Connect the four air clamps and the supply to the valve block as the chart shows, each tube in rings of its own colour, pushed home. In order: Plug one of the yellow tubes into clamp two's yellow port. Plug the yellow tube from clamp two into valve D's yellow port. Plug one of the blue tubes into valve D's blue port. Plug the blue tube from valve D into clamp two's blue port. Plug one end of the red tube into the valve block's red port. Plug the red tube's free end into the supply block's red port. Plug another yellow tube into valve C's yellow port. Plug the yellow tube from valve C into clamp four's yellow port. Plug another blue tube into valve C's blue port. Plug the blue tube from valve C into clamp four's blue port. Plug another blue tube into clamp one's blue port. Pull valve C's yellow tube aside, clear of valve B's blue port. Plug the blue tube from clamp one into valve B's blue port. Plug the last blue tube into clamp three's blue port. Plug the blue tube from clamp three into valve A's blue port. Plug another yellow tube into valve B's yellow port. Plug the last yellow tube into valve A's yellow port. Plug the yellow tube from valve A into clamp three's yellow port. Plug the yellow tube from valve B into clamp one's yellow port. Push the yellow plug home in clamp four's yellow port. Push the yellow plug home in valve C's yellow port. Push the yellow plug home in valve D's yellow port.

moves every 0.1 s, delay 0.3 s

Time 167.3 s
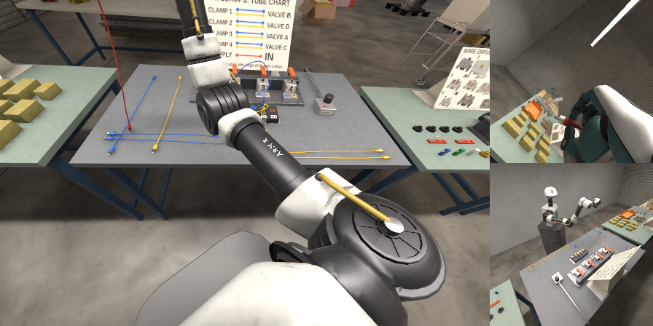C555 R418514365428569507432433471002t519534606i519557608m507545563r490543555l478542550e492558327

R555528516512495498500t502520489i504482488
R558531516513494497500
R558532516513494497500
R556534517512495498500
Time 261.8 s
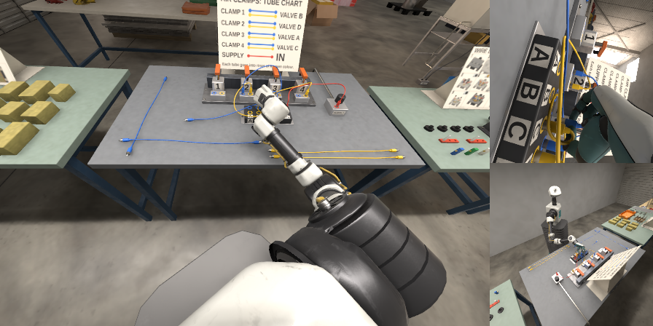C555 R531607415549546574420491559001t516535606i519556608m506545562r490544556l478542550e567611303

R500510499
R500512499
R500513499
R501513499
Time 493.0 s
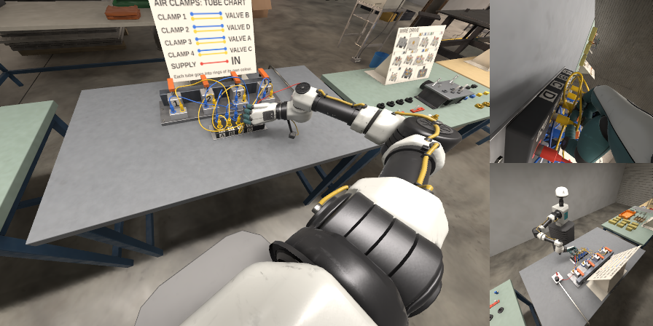C555 R506608390442537573422500438000t518536605i519555607m507544572r490541564l479540558e597561311

Rm500500497r500500497l500501498
Rt503517489m500500497l500500498
Rt503518489i504482488m500500497r500501497l500500498
hold
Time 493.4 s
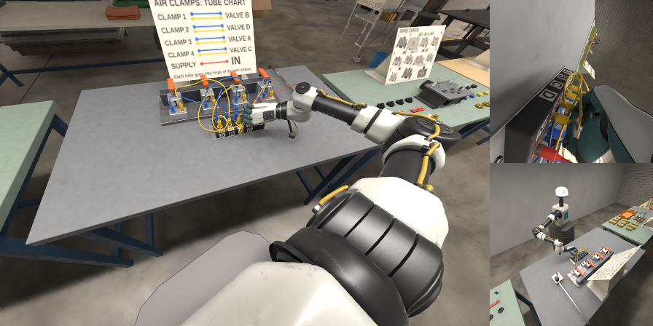C555 R506608390442537573422500438000t518538605i519554607m507544568r490541561l479540555e597561311

R500500499m500501497l500501498
R499501499
R499502500i504482487r499501499
R499504500
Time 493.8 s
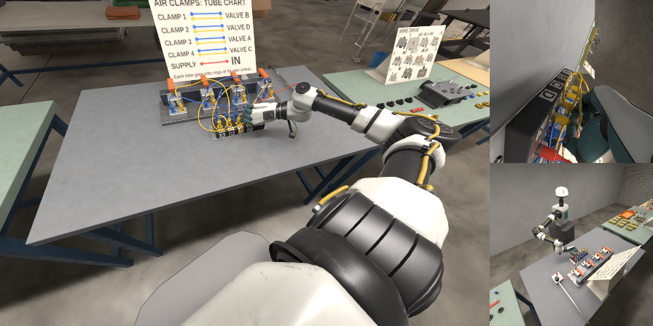C555 R506608390442537573422500438000t517538605i519553607m507544565r491541557l479540553e597561311

R500505500
R500505499500500500500
hold
hold
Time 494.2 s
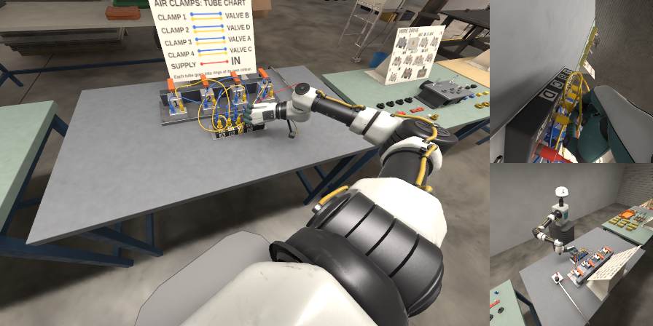C555 R506608390442536573422500438000t517538605i519553607m507545563r490542556l478541551e597563311

R500502499500500500500t503518489r500501499l500501500
R500499499t502512493i502489492m500500502r500500501l500500501
R501499498t501500499i500502498m500499506r500499504l500499503
R501498498t500492501i498512500m500497509r500499506l500499505
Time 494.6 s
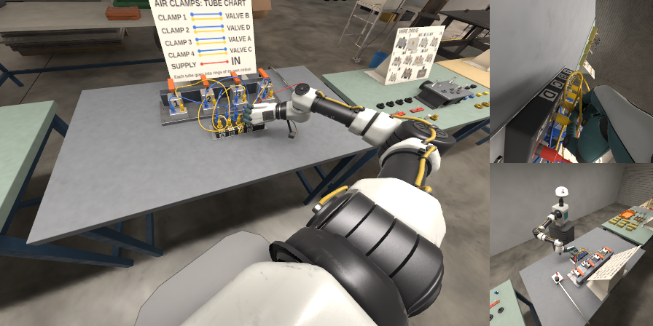C555 R506608390442536573422500438000t517538605i519553607m507545563r490542556l478541551e597563311

R501496498500499500500t500489502i498513500m499499508r500499505l500499504
R500491498500498500500t500488502i498512501m499500506
R500485498501495500500t499490501i499505501r500500502l500500502
R500481497501491500500i500501500r500500502
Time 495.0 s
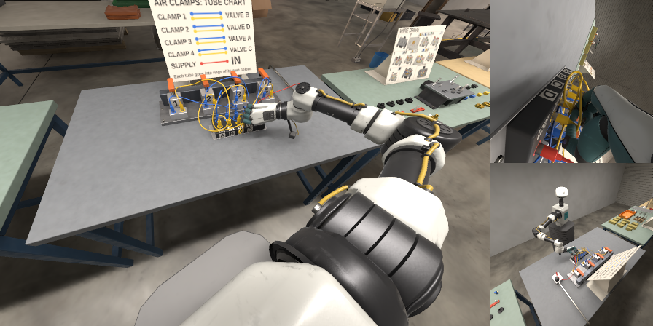C555 R506608390442537573422500438002t518535606i518560607m507542570r490541561l478540555e597561310

R501477497500487500500t499497499i500499500r500500502l501500502
R502475496500485500500t499500499r500500502
R505475495500483500500t500503499i500499500
R508475494500481500500t500504500r500499501l500499501
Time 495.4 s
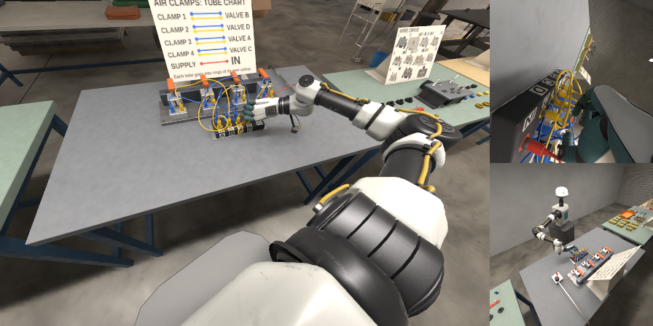C555 R506602389435536567428500431017t517523607i517568608m506543574r490541564l478540558e597560311

R512475493500480500500r500499501
R513476493500482500500
R508484494500489500500
Rl501500500
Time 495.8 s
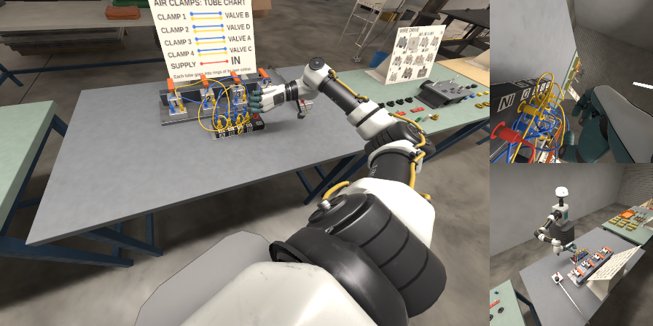C555 R508592387420536549448500415014t517526606i517567608m506543574r490541565l478540559e593568313

hold
hold
R496488496502496499500
R491477493506492497500
R488466490509489495500
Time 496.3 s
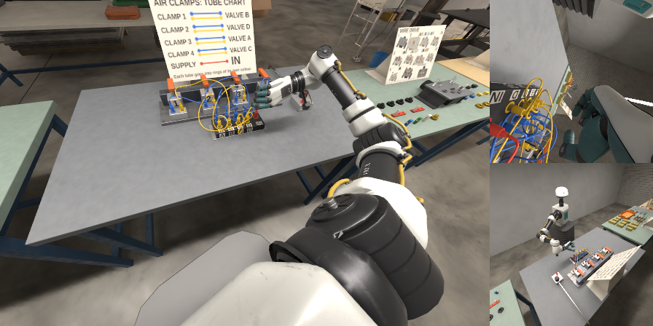C555 R511587385415536538460500408013t517527606i517567608m506543574r490540566l479539559e588571316

R488460486511488493500
R489457483513489493500
R490458480513490493500
R494462480512492493500
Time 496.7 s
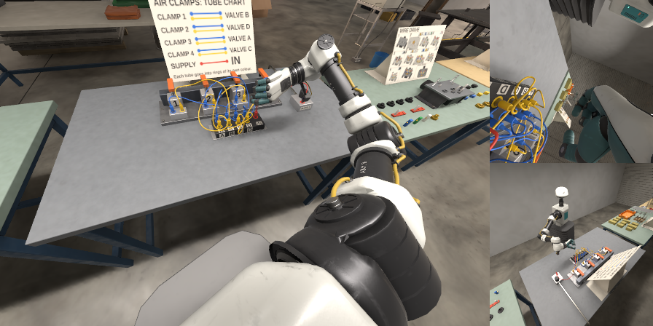C555 R508580383413537532469508405013t517527606i517567608m506543574r490540566l479539559e584572319

R497468482511494494500
R501475484509496495500
R503481486507498496500
R502488491504499497500
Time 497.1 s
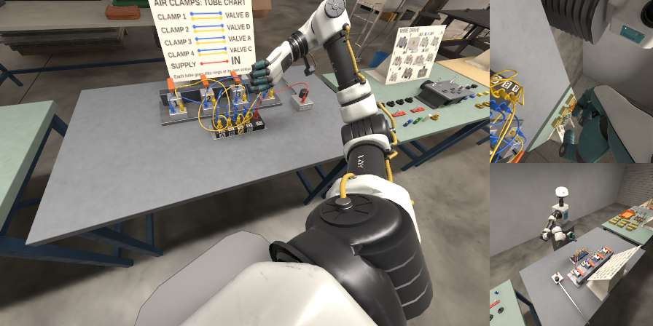C555 R505563375413541526484528405013t517527606i517567608m506543574r490540566l479539559e580569323

hold
hold
hold
hold
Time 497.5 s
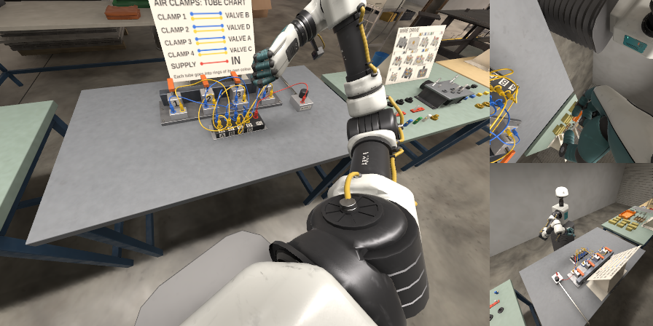C555 R505556371415544528490539408013t517527606i517567608m506543574r490540566l479539559e581566324

hold
hold
hold
hold
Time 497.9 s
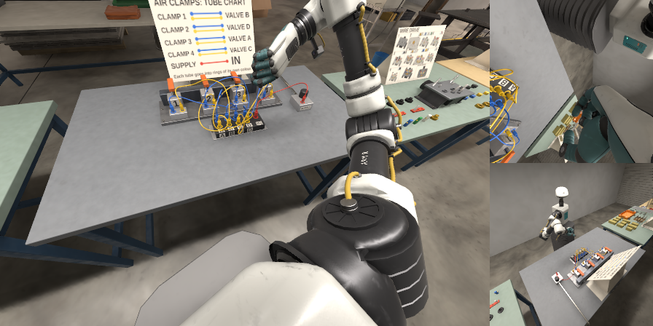C555 R505556370415544528490539408013t517527606i517567608m506543574r490540566l479539559e581566324

hold
hold
hold
hold
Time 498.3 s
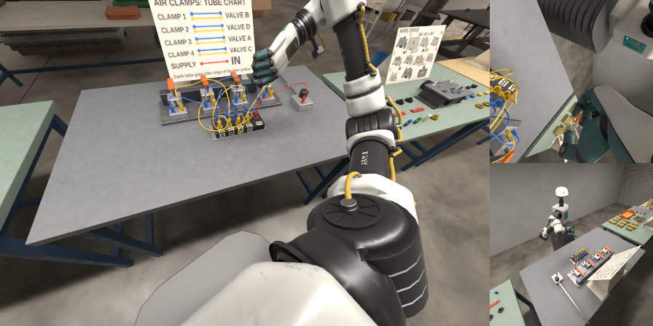C555 R505556370415544528490539408013t517527606i517567608m506543574r490540566l479539559e581566324

hold
hold
hold
hold
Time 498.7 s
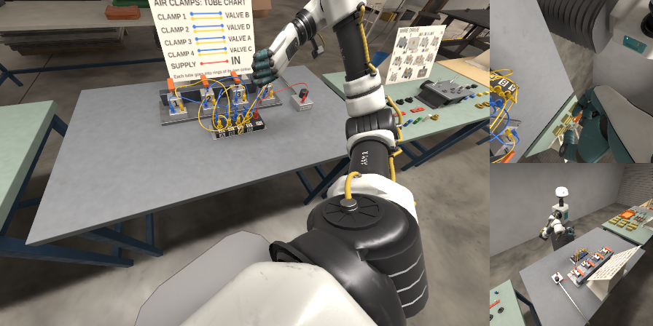C555 R505556370415544528490539408013t517527606i517567608m506543574r490540566l479539559e581566324

done
